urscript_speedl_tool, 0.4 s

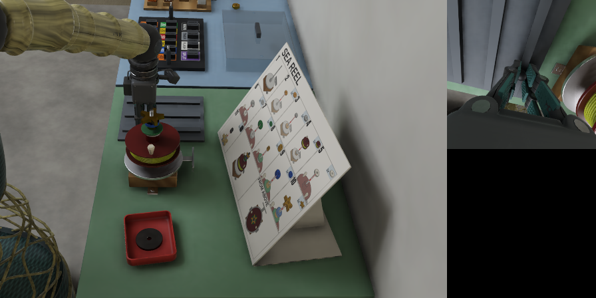R -150 845 1032, -1 100 -1, 6 -1 -100, 14. Camera 881, 4 67 74, 100 -6 0

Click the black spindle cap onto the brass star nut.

speedl(in_tool([0.000, 0.000, -0.021, 0.00, 0.00, 0.00]), a=5)
rq_move(238)
